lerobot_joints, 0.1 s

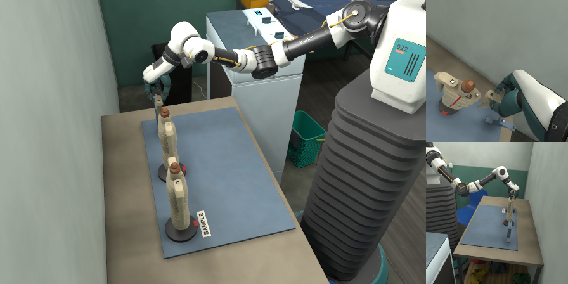R joints 35 44 83 26 -86 20, 525 -564 303, -1 -2 -100, 87 -49 0, 8, tips 15 32 124, 16 63 125, 7 45 63, -10 42 56, -22 42 51. Torso joints 457. Base. Camera 1062 234 979, -52 -52 -68, -71 70 0
{"j1.pos": 35.2, "j2.pos": 44.4, "j3.pos": 83.1, "j4.pos": 26.4, "j5.pos": -85.8, "j6.pos": 19.9, "grip.pos": 8, "thumb_x.pos": 15.2, "thumb_y.pos": 31.5, "thumb_z.pos": 123.6, "index_x.pos": 15.6, "index_y.pos": 63.3, "index_z.pos": 124.9, "middle_x.pos": 6.6, "middle_y.pos": 44.7, "middle_z.pos": 63.3, "ring_x.pos": -10.4, "ring_y.pos": 42.2, "ring_z.pos": 56.2, "little_x.pos": -21.7, "little_y.pos": 41.6, "little_z.pos": 51.2, "t1.pos": 456.9, "forward.pos": 0.0, "left.pos": 0.0, "turn_left.pos": 0.0}

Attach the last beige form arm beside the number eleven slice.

{"j1.pos": 34.0, "j2.pos": 42.2, "j3.pos": 86.0, "j4.pos": 25.0, "j5.pos": -87.1, "j6.pos": 22.4, "grip.pos": 0, "thumb_x.pos": 16.2, "thumb_y.pos": 43.2, "thumb_z.pos": 119.9, "index_x.pos": 17.2, "index_y.pos": 51.6, "index_z.pos": 121.4, "middle_x.pos": 6.6, "middle_y.pos": 44.8, "middle_z.pos": 63.7, "ring_x.pos": -10.6, "ring_y.pos": 42.4, "ring_z.pos": 55.9, "little_x.pos": -21.3, "little_y.pos": 41.6, "little_z.pos": 51.2, "t1.pos": 456.9, "forward.pos": 0.0, "left.pos": 0.1, "turn_left.pos": 0.0}
